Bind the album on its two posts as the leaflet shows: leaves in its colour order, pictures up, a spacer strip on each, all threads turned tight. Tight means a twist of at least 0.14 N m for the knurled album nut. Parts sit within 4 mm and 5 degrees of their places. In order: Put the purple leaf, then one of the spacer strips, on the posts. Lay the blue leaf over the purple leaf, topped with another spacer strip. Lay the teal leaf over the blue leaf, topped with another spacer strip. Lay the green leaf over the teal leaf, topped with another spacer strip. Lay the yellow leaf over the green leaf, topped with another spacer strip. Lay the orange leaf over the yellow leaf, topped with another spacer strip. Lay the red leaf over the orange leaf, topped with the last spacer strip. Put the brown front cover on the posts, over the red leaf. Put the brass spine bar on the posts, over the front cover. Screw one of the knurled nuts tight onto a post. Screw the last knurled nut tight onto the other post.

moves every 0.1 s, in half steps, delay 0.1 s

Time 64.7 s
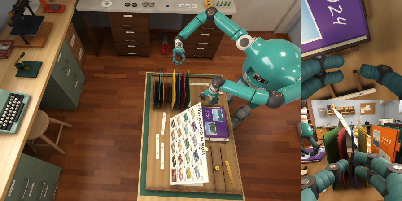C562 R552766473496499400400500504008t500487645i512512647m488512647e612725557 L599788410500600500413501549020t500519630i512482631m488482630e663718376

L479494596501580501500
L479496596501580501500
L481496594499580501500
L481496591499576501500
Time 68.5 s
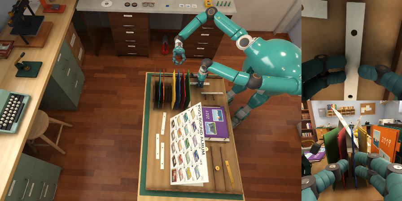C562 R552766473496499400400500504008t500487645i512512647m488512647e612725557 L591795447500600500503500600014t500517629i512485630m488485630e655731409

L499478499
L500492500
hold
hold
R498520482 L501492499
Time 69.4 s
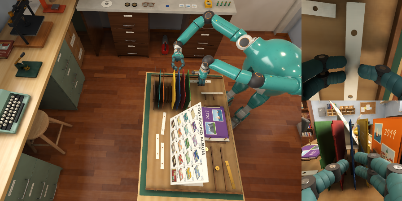C562 R551777463496499400400500504008t500487645i512512647m488512647e606734553 L591787446500600500497500600014t500517629i512485630m488485630e655726407

R496526461 L512480467500470500500
R498512470503502500500 L515486457499462501500
R499506472 L517486450499454501500
R500502473500500500500 L519486441500446500500
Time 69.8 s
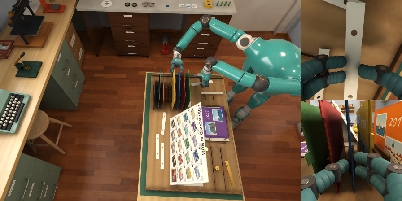C562 R550781455495500400400500505008t500487645i512512647m488512647e603737550 L594783437499600499470500595014t500517629i512485630m488485630e657721396

R499500475 L522486433500440500500i500503499m500503499e520468434
R498500473 L524486430500438500500
R498500476t500504500i500496500m500496500 L524482430500436500500
R501502484i500495500m500495500 L524484430500434500500
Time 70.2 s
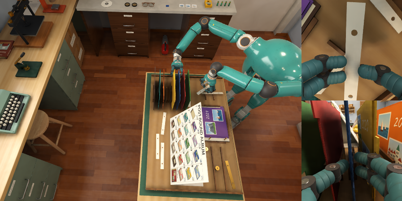C562 R550781450495500400400500505007t500488645i512511647m488511647e601739547 L599780422498600499431500573014t500517629i512486631m488486630e662715381

Rt500504500i500495500m500495500 L523484428500434500500
Rt500500501i500495500m500498500 L524484430499436499500
Rt500509496i500493497m500493497 L524482430497436500500
Rt500518490i500486493m500486493 L524482430497436500500
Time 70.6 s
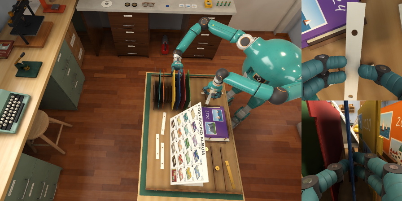C562 R550781449495500400400500505002t500490646i512508647m488509647e601739547 L604776407499600497405500532014t500517629i512486631m488486630e668710370

Rt500526484i500481489m500480489 L523484428499434499500
Rt500524485 L523484428499434499500e536478465
Rt500524486 L522484430499436499500e538476467
L523482431499436499500
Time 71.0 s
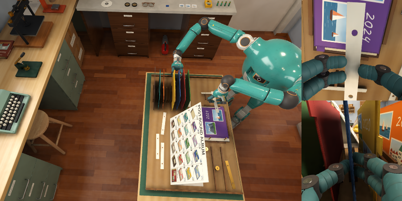C562 R550781449495500400400500505000t500492645i512507646m488508646e601739547 L609773392501600496401500484014t500517629i512486631m488486630e676705362

L524482430499436499500
L524484430499436499500
L523484428499434499500
L523484428499434499500
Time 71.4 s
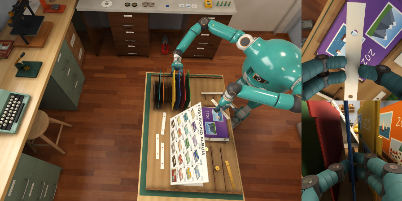C562 R550781449495500400400500505000t500492645i512507646m488508646e601739547 L615769377503600496420500440014t500517629i512486631m488486630e683702355

L523484428499436499500
L522484430499438499500
L522484433499438499500
L522486438499444499500e525488488
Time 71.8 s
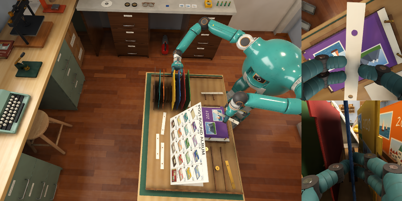C562 R550781449495500400400500505000t500492645i512507646m488508646e601739547 L619766361505600498457500410014t500517629i512486631m488486630e690701350

L519488444499450499500
L514488456499458499500
L510490463500466500500
L509494473500476500500
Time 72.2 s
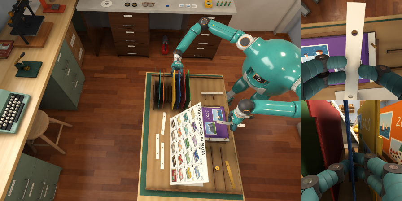C562 R550781449495500400400500505000t500492645i512507646m488508646e601739547 L623763351506600499488500401014t500517629i512486631m488486630e693699348

L506496481499484499500
L503498491499492499500
hold
hold
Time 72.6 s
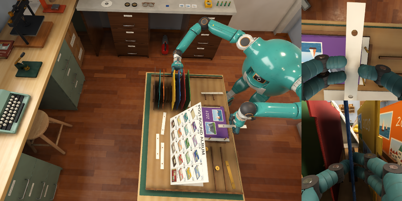C562 R550781449495500400400500505000t500492645i512507646m488508646e601739547 L624763349507600499496499400014t500517629i512486631m488486630e694699348

R501490517
R501476531
R501456528
R501436514
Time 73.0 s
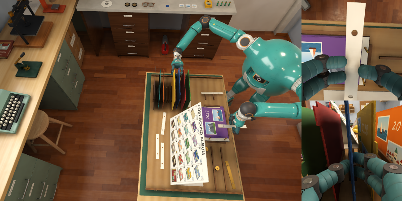C562 R550776454495500400400500505000t500492645i512507646m488507646e604735550 L624763349507600499496499400014t500517629i512486631m488486630e694699348

R499412504 Lt500497500m500503498
R499396501
R501388501
R501388501
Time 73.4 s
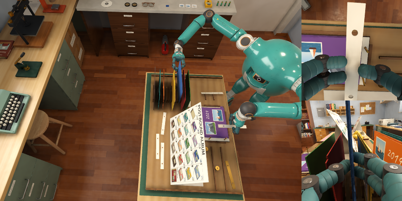C562 R550755454495500400400500505000t500492645i512507646m488507646e609726554 L624763349507600499495499400014t500517630i512486630m488486630e694699348

R499390501497498500500
R500398500497498497500
R511420497498500490500
R528446493498500482500 L500500500501500501500t500496497i500503499
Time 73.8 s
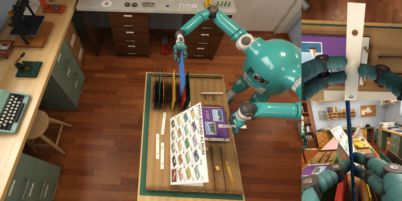C562 R551734454496500400400503504000t500492645i512507646m488507646e613720557 L624763349507600499495499400014t500517631i512486630m488486630e694699348

R548478490497500468500
R564502484496500455500
R573516480497500448500
R576518480497500445500e529488519
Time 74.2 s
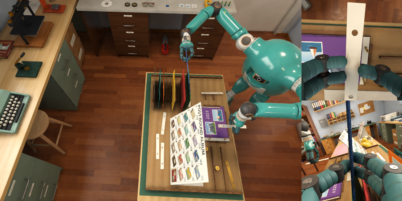C562 R564733451496500400406533504000t500492645i512507646m488507646e619716560 L624763349506600500495500400014t500517630i512486631m488486630e694699348

R576518480497500445500
R577518479495500446500
R576522480497500448500i500480489m500482491
R576524477498498446500
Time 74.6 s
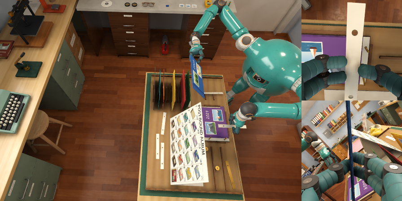C562 R581737447495500400426568503000t500492645i512507646m488507646e625714564 L624763349507600500495500400014t500517630i512486631m488486630e694699348

R573530475498498446500
R568542471495500446500
R562560465495500449500
R558574458497498451500
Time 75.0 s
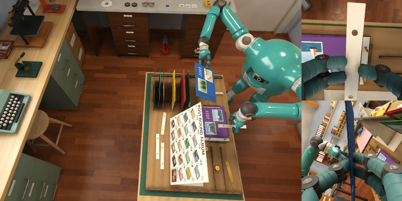C562 R595746441495499400459591501000t500492645i512507646m488507646e623715563 L624763349506600500495500400014t500517630i512486631m488486630e694699348

R554584454498498452500
R549586450500500453500
R544576438499500460500
R540560425499500469500e424566426
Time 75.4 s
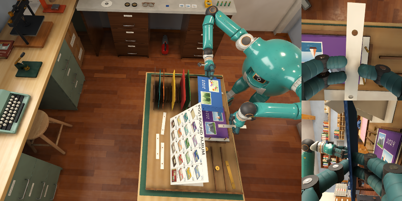C562 R606763429496500400491600500000t500491645i512507646m488507646e608727553 L624763349506600500495500400014t500517630i512486631m488486630e694699348

R534540411499500483500
R530520397500500494500
R526512393
R522506397e455530384
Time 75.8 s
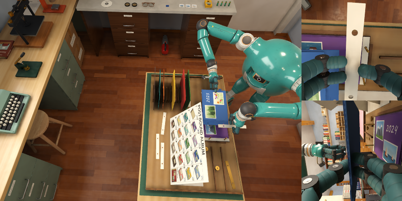C562 R613769408497500400500600500000t500491645i512507646m488507646e594740533 L624763349507600500495500400014t500517630i512486631m488486630e694699348

R517504417500502500500e468516405
R513502439
R506500467
hold
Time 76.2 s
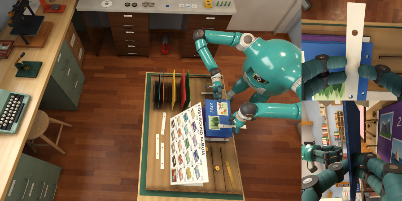C562 R616770395496500400500600500000t500491645i512507646m488507646e589743517 L624763349507600500495500400014t500517630i512486631m488486630e694699348

hold
Ri500481491m500482492
R500502500
R497514500500498500500
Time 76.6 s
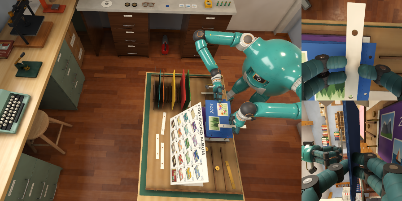C562 R616770395496500400500600500000t500491645i512507646m488507646e589743517 L624763349506600500495500400014t500517630i512486631m488486630e694699348

R496526502500496497500
R496520502499496499500
hold
hold
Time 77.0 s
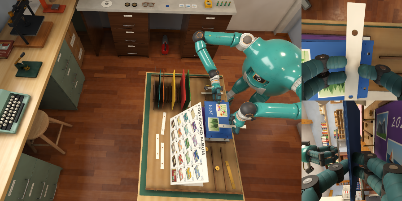C562 R615774395498500400501600500000t500491645i512507646m488507646e589746518 L624763349507600500495500400014t500517630i512486631m488486630e694699348

hold
R503508500
R503516500 Lt500495497m500502500
R501518499
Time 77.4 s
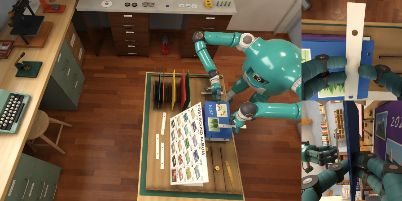C562 R615775395498500400501600500000t500491645i512507646m488507646e589747517 L624763349506600500495500400014t500517630i512486631m488486630e694699348

R500514500
R501514501501500499500
R501514499503500500500
R501514496511500500500
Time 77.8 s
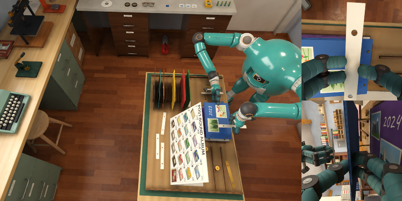C562 R616778395498501400501600501000t500491645i512507646m488507646e589749517 L624763349506600500495500400014t500516630i512486631m488485631e694699348

R500514494517500499500
R498508496511500500500
hold
hold
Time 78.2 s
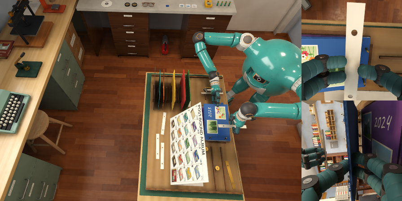C562 R615781394498509400501600509000t500491645i512507646m488507646e589746515 L624763349506600500495500400014t500516630i512486631m488485631e694699348

R500498500500500500500
hold
hold
R500500500511500500500t500519490i500486493m500487494
R500502500523500499500t500507497i500495498m500495498
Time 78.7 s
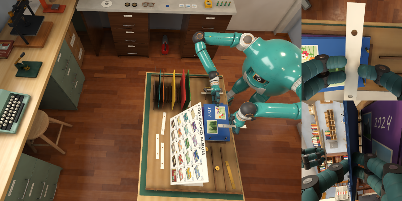C562 R615781394498510401501599510000t500491645i512507646m488507646e589744515 L624763349507600500495500400014t500516630i512486631m488485631e694699348

R501504501528500499500t500499500i500501500m500501500
R500510503532500497500t500498500i500502500m500502500
R499516504535500497500t500497500i500503500m500503500
R500520503537500499500t500496500i500504500m500503500
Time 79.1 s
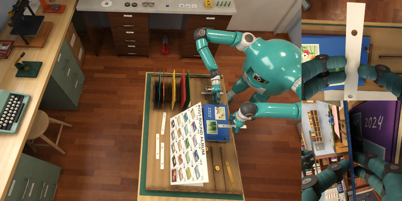C562 R616783394499532405502595531003t500489645i512509647m488510647e589729510 L624763349507600500495500400014t500516630i512486631m488485631e694699348

R500522503538500497500t500492500i500509500m500509500
R500522503538500497500e523406440
R499514510534500499500i500505500m500508499
R499504518527502500500
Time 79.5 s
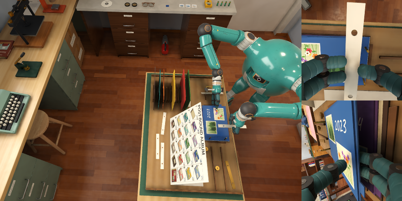C562 R616789395500556417503583556019t500482645i512517647m488518647e593711500 L624763349507600500495500400014t500516630i512486631m488485631e694699348

R499496524520502499500m500501500
R501492528515500498500m500499500
R502488530m500498501
R504482531500500500500e503494541
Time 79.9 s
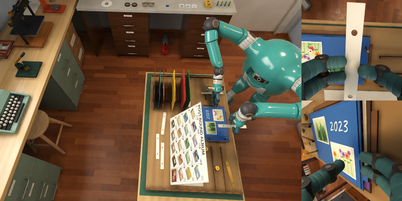C562 R616788401499567425504575567021t500481645i512518647m488520646e598700500 L624763349507600500495500400014t500516630i512486631m488485631e694699348

R503472538489500500500e491524577
R500462547477500501500m500499500e492542602
R502460548473500502500e498548608
R503466541475500501500e503548596
